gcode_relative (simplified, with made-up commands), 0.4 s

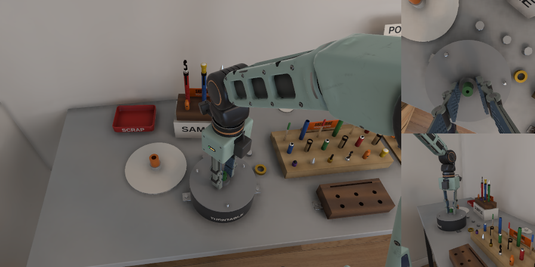R 413 -90 90, 1 0 -100, 1 -100 0, 33. Base. Camera 183 225 695, 45 -47 -76, -73 -68 -2

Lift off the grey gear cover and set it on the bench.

G91 G1 X0.2 Y0.5 Z18.4 A0.0 B0.0 C0.0 S23.2
